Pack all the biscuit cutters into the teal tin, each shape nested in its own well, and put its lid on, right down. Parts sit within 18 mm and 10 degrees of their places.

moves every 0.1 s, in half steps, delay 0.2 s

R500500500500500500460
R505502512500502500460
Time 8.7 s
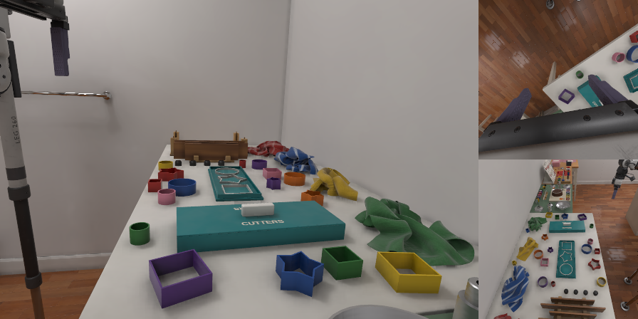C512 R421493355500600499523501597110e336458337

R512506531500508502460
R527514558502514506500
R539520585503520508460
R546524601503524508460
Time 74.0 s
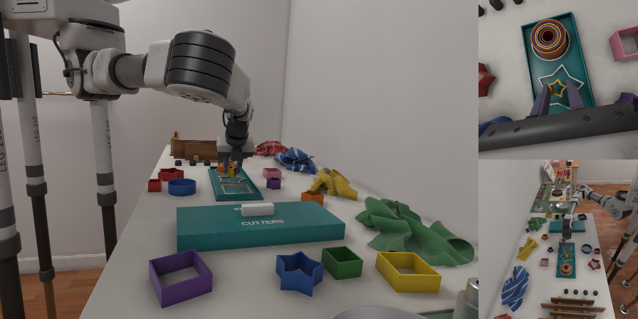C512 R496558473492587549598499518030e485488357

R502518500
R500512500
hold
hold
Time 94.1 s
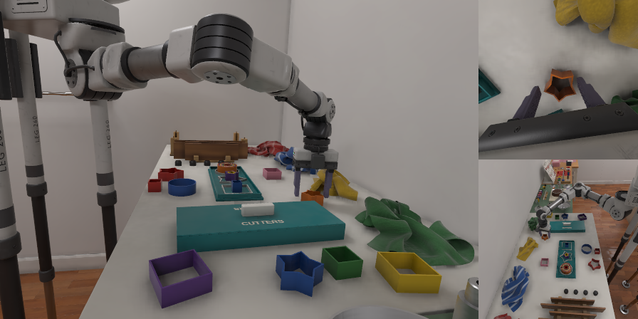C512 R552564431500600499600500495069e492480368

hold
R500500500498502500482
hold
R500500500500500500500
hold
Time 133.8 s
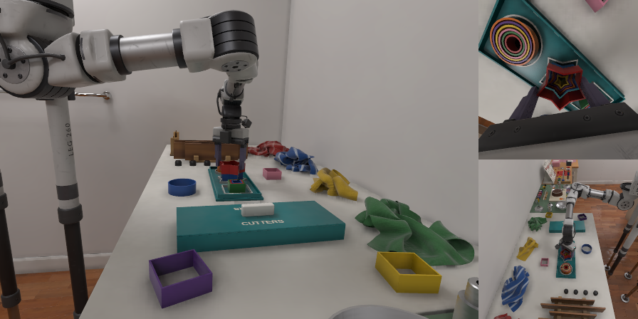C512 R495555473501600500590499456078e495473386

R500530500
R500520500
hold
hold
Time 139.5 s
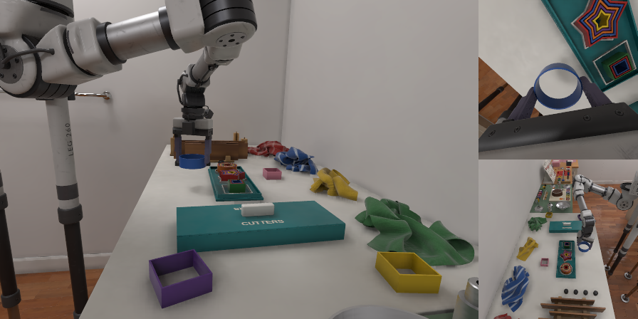C512 R468546458500600500598500478081e493465375

R556502596
R556502596
R556510594
R555518592
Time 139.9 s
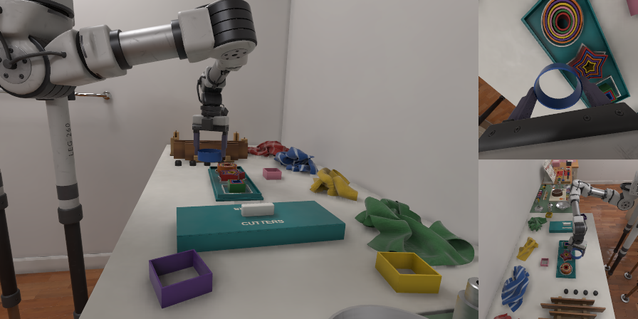C512 R479546478500600500598500478081e494468391

R546530577
R532538552
R518536525
R507520510
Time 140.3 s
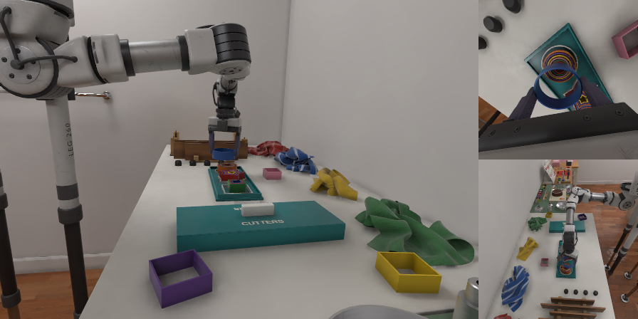C512 R490549496500600499598500478081e492474407

hold
hold
hold
R502504500
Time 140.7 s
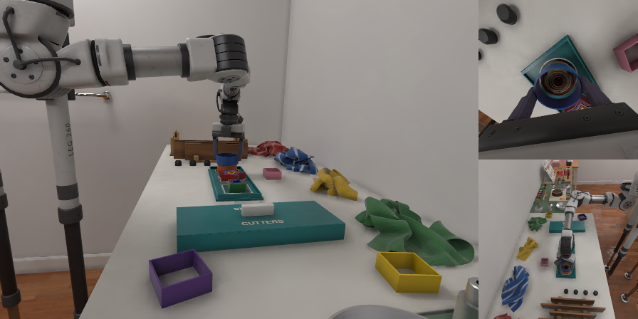C512 R492553499500600500598499478081e492477411

R500508498502500500500
R500518498
R500526500
R500534500
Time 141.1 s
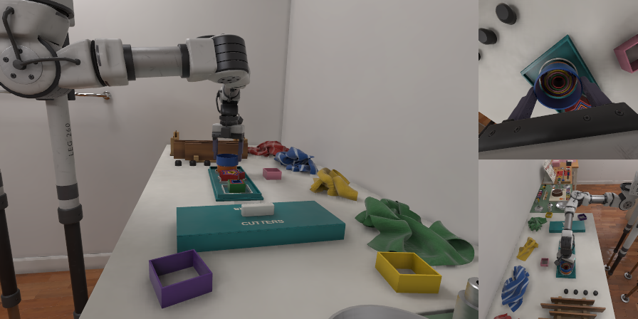C512 R492554499501600501598499478081e492477410

R500536500
R500530500
R500518500
R500508500
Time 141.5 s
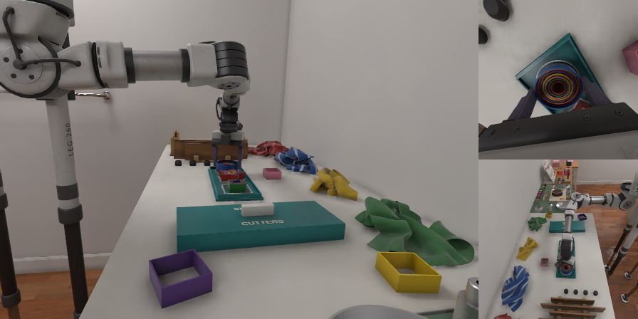C512 R492561499501600501598499478081e492481411

hold
hold
R500502500500500500509
hold
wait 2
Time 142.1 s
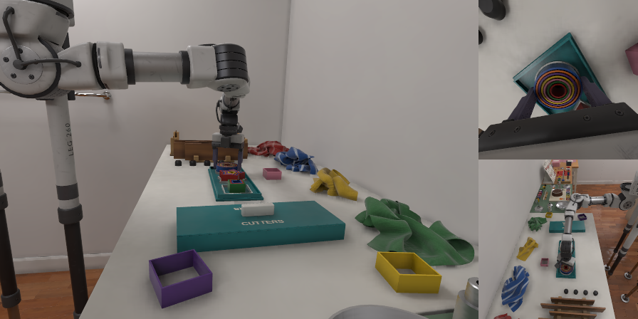C512 R492563499501600500598499478081e492482411

hold
hold
R500490500
R500472500
R516458499500498500500
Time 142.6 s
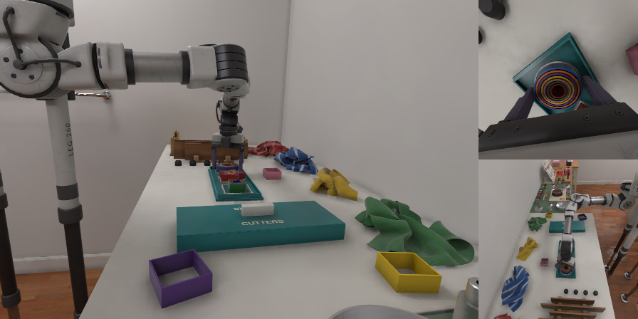C512 R492563499501600501598499478090e492482411

R544452495500492500500
R573460490500484500500
R589474489500478500500
R597490488500474500500
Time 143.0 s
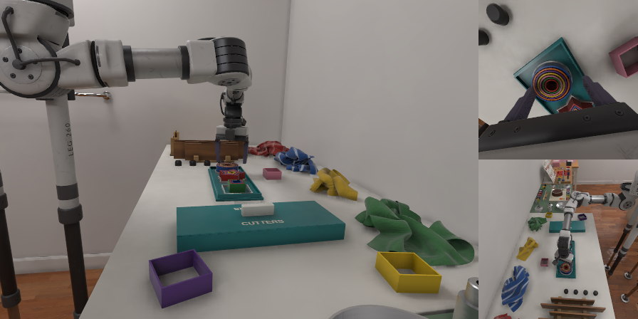C512 R497555498501600501598499482090e492479410

R597498488500472498500
R597502488500470498500
R598506490500470498500
R588512491500474498500
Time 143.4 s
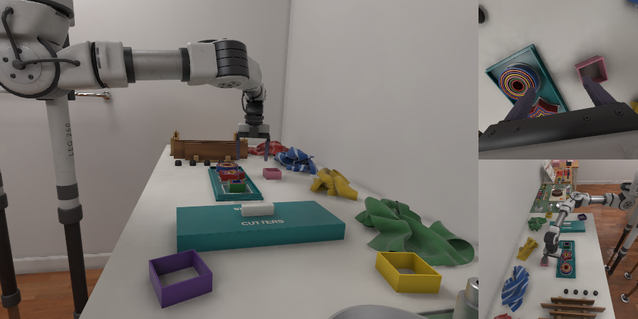C512 R517553495501600500600499500090e492480409

R564522493500480498500
R538520495500488498500
hold
hold
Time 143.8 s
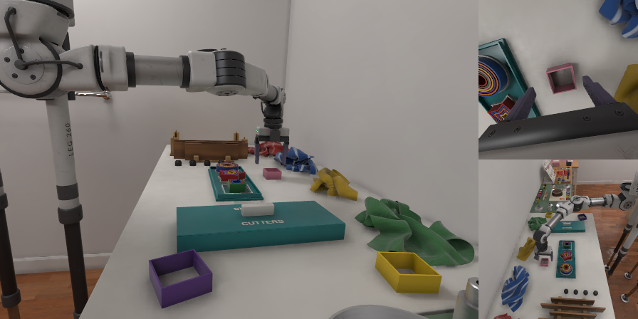C512 R531555494501600500599499515090e491485414

R500498502500500500500
hold
hold
R498510500500498500477
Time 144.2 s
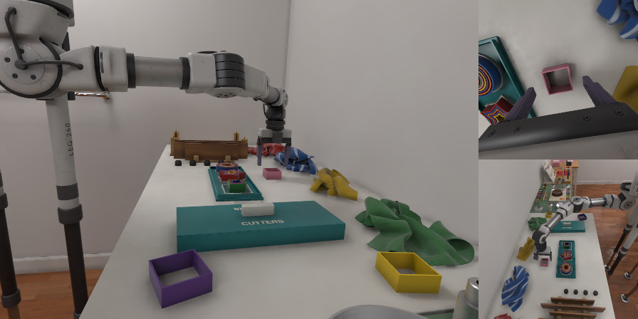C512 R534556494501600500598499518090e491486415

R498522500
R500534500
R500536500
R500532500
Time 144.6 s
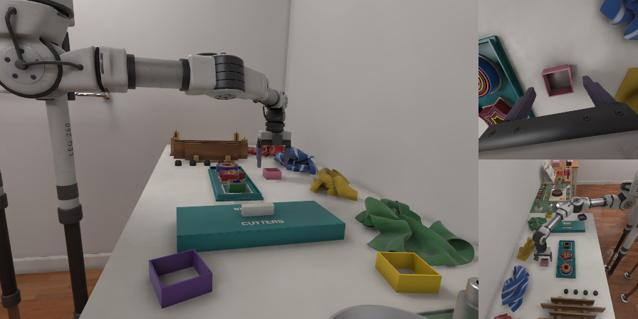C512 R533559494501600500598499518089e491487415

R500522500
hold
R500504500
hold
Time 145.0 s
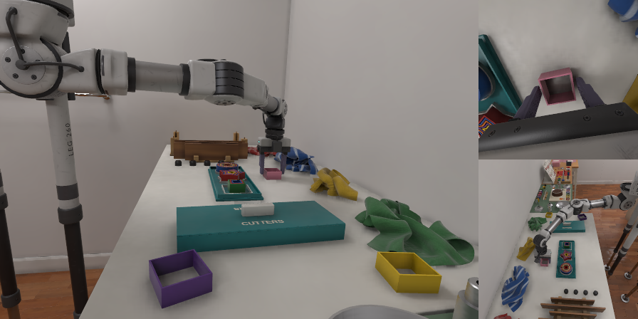C512 R533564494501600500598499519067e491490416

hold
R500500500500500500484
hold
hold
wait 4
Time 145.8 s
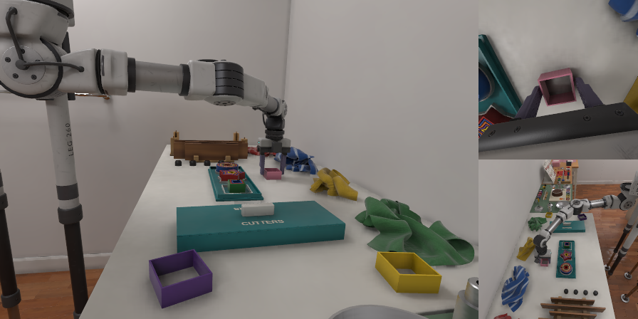C512 R533564494501600500598499518057e490490416

hold
R500490500
R500472500
R495448492
R486426479
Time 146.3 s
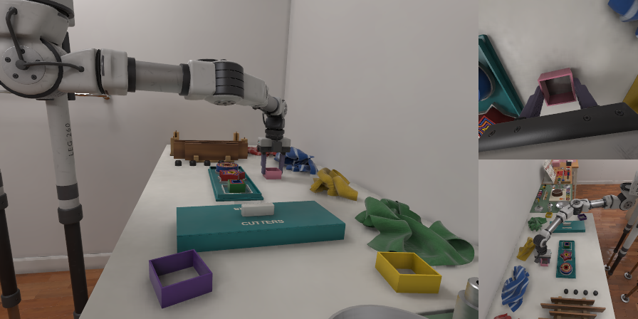C512 R533564494501600500598499518054e491490416

R473422460
R459436439
R450460424
R443480416
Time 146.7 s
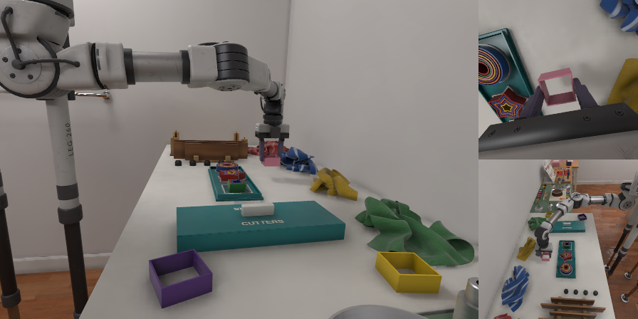C512 R531551490502600500598498518054e493482408

R441492414
R441498412
R441502412
R441504412500502502500
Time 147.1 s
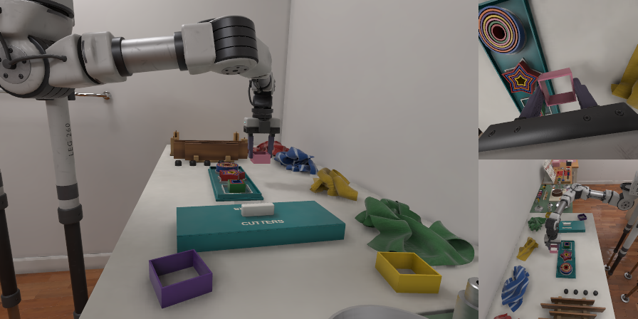C512 R518546472502600500598498518054e495475388

R441510414
R443518414
R452528430
R468536452
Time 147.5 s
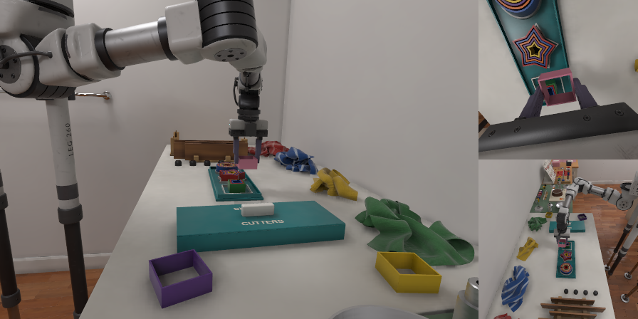C512 R506547454501600501598499518054e494471369

R484532477
R493518492
hold
hold
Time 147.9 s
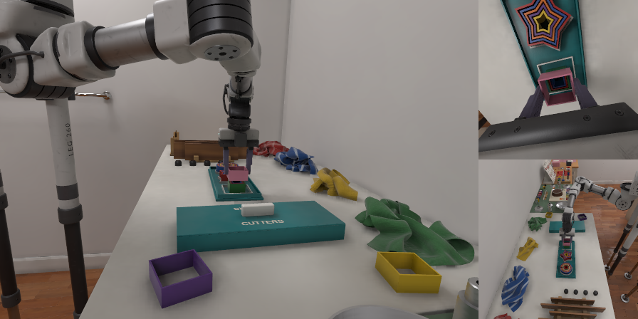C512 R501553446501600500598499518054e492472359

hold
R502504500
R502508498
R500518498
R500526500
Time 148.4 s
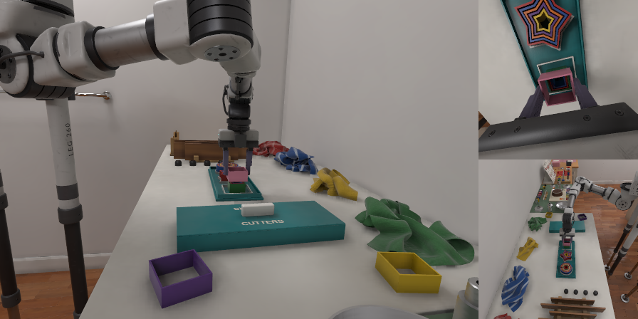C512 R501553446501600500598499518054e492472358

R500536502
R500538502
R500532500
R500518500500498498500
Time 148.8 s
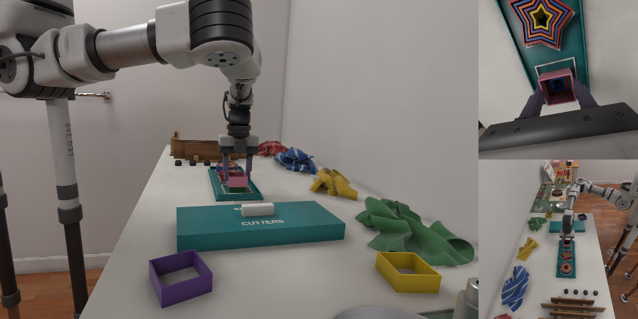C512 R501557445501600500598499518054e492475359

R500508500
hold
hold
R500502500500500500522
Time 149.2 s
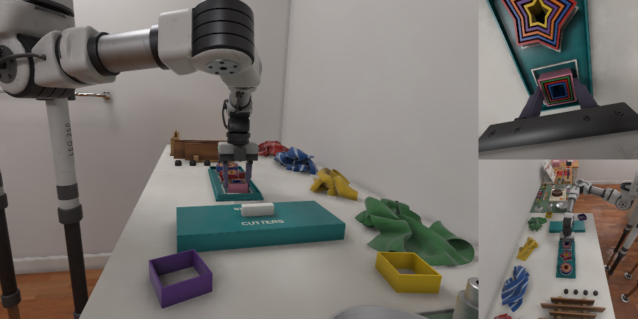C512 R501563445501600500598499518054e493477360

hold
hold
hold
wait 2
R500488500
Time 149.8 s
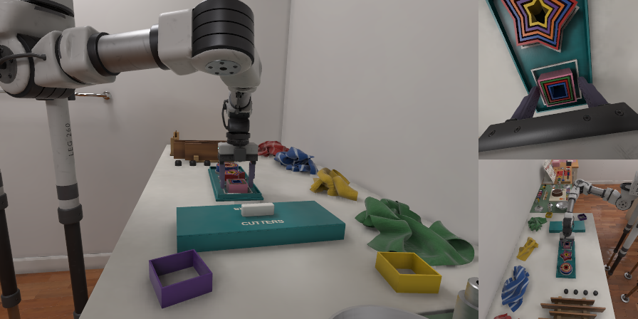C512 R501563446501600500598499518076e493477360

R500468500
R511448485
R529438458498502500500
R549446430498504502500
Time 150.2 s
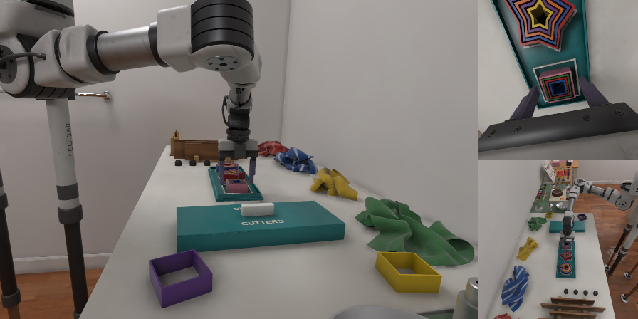C512 R501559445501600500598499518076e493476359

R560466415500504502500
R567486406500504500500
R569496404500504500500
R569500402500504500500
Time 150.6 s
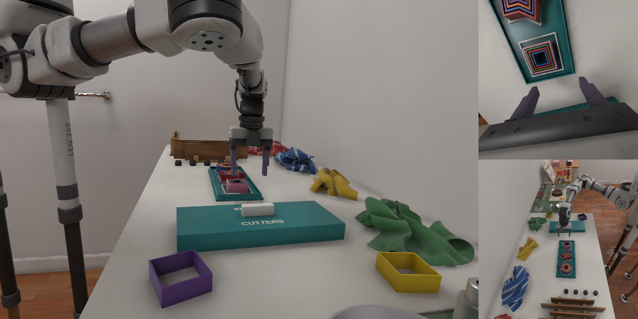C512 R510550431501600500599499516076e488470349

R569502402500506500500
R567500403
R567500404500504500500
R569500404500504500500
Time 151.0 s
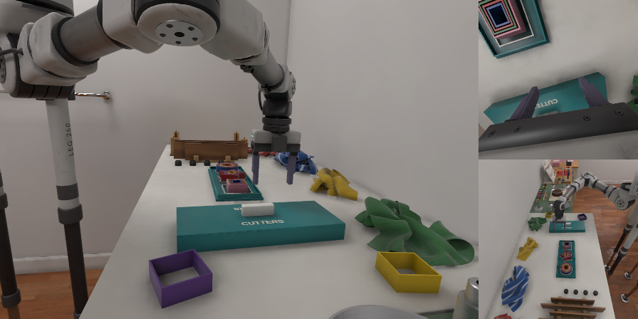C512 R524550411501600500599499513076e482471336

R569500404498506500500
R569500402
R567500404500504498500
R569500402500504498500
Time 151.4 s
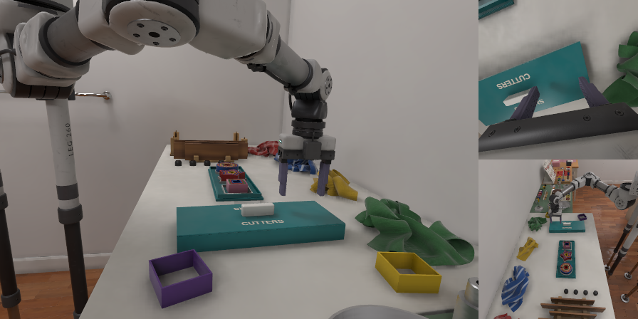C512 R536550394500600500599500510076e477473329

R569500404500506500500
R569500404
R567502404500504500500
R567506404498504498500
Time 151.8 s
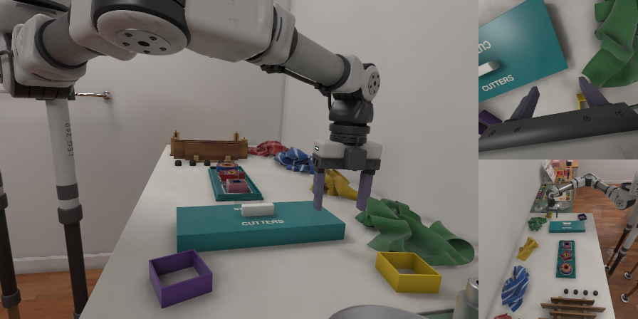C512 R552549372500600500600500507076e476475326

R567514406498506498500
R558524421
R540536445
R522532470500502498500
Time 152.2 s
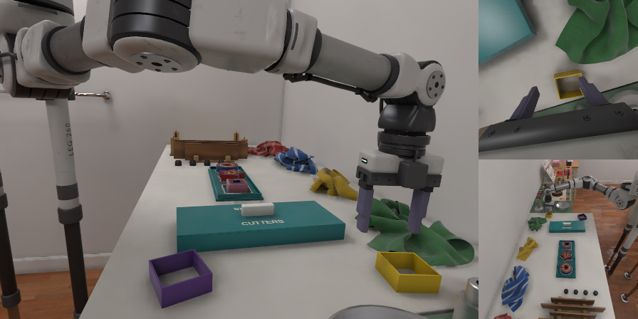C512 R565551353500600499600500503076e478480329

R507518489
R502504498
R500500500498500500500
hold
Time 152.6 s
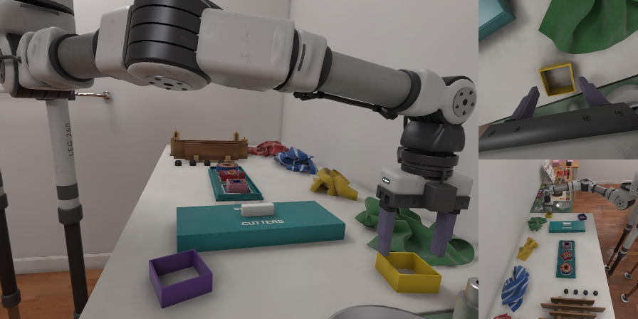C512 R569556347500600499600500502076e481485332

R500500502
R500502502
R500510502
R500520502
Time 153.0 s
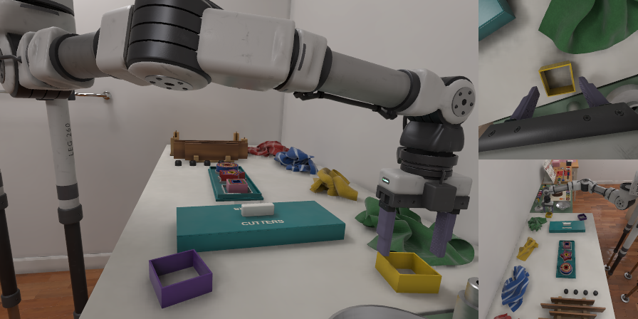C512 R569556347500600498600500502076e481485332

R500532502
R500536500
R500532500
R500522500
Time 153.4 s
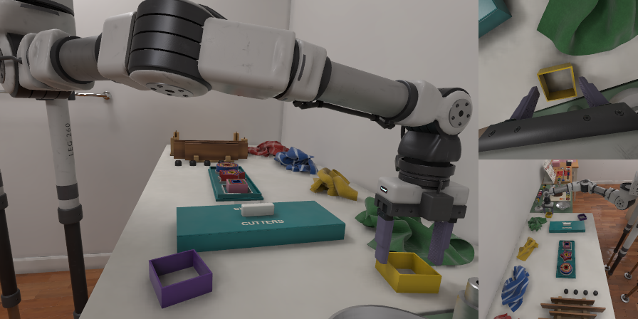C512 R569560348500600499600500502076e481486333

hold
hold
R500500500
hold
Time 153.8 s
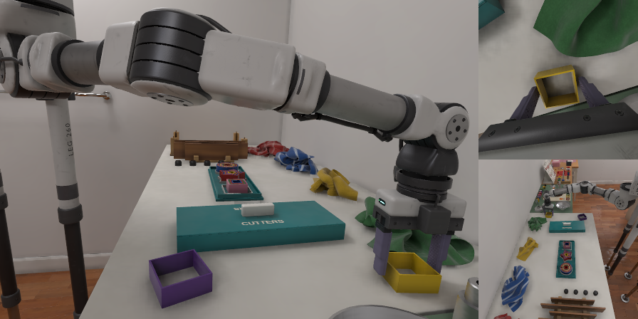C512 R569565348500600498600500502076e482489333

hold
R500500500500500500484
hold
hold
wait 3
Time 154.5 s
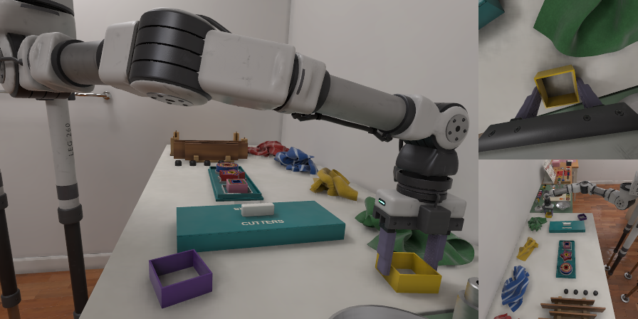C512 R569565348500600498600500502063e482489333

R500490500500500500497
R500470502500500500497
R495444508
R484422523500498500500
R467420545500496500500
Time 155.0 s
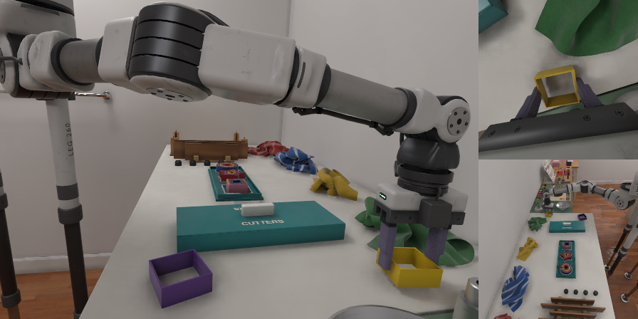C512 R569561348500600498600500502063e481488333

R453438566
R442464583502496500500
R439484587502496500500
R437494589500496502500
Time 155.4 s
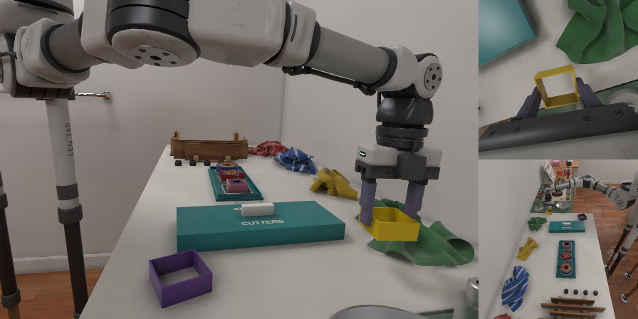C512 R562547358501600498600499504063e478478329

R435500591500496502500
R435500593500496502500
R435500591500496500500
R437500591500496500500
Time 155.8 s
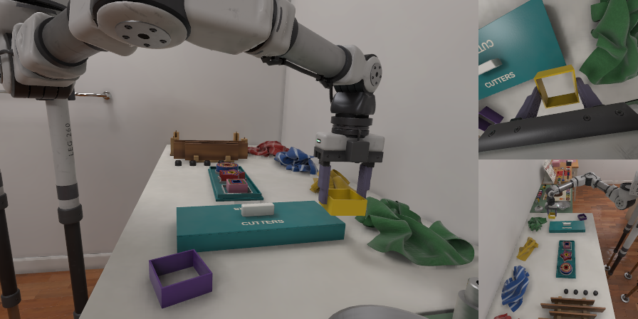C512 R549546376501600499600499507063e475474327

R437500591502496500500
R437500591502496502500
R437500589500496502500
R437500591500496502500
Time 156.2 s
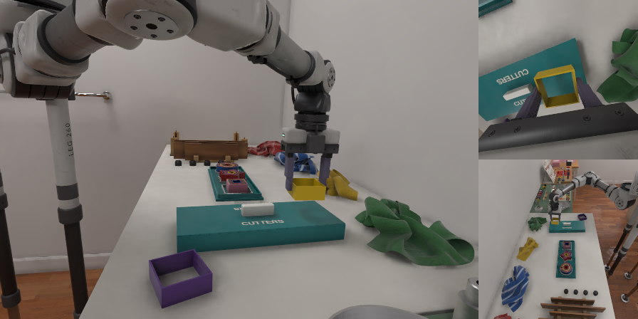C512 R538546393501600499600499510063e476471329

R435500591500496500500
R435500591500496500500
R437500591500496500500
R437500591
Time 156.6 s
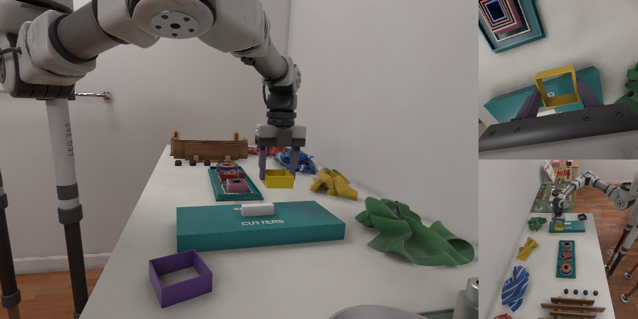C512 R523546413501600499599499513063e480469335

R437502591502496500500
R437506589
R437516587500496502500
R448528574500496502500
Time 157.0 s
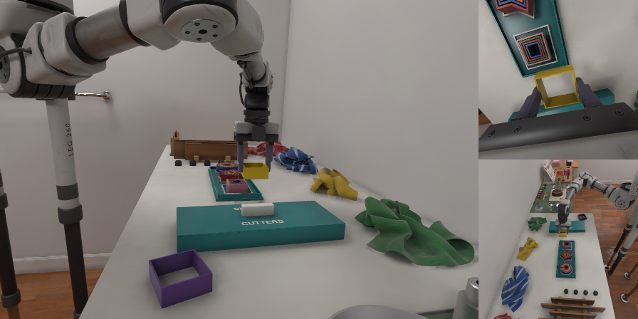C512 R512546430501600499599499515063e486468346

R464538551
R482532525
R493518509
hold
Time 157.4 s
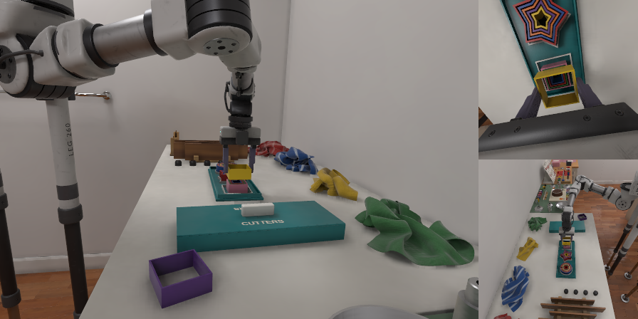C512 R502551444501600499598500517063e491470358

hold
hold
R502502500500498498500
R502508500
R500518500
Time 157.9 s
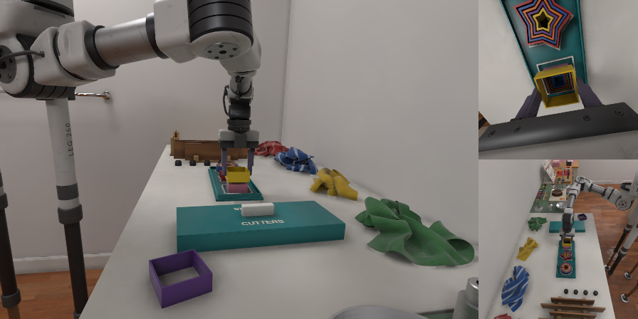C512 R501553445501600500598500518063e492472359

R500526500
R500534500
R500538500
R500530500
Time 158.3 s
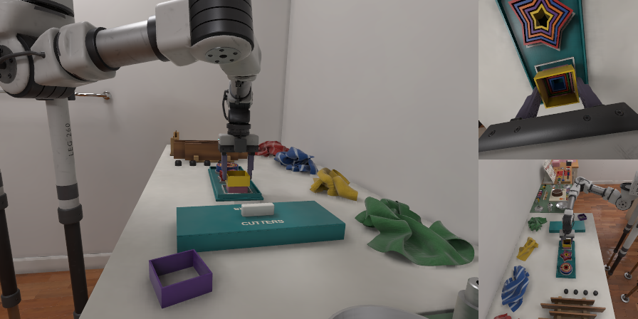C512 R501557445501600500598499518063e492473359

R500518500
R502508500
hold
hold
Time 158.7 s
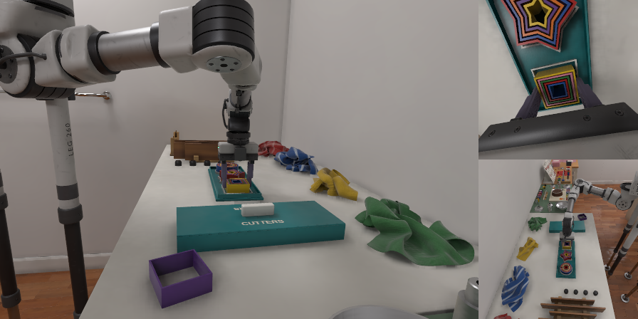C512 R501563445501600500598499518063e493476360

R500500500500500500522
hold
hold
hold
hold
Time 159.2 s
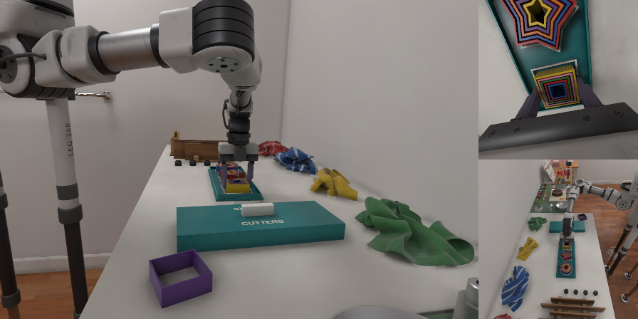C512 R501563445501600499598499518064e493476360

hold
R500490500
R500470500
R497448482500506500500
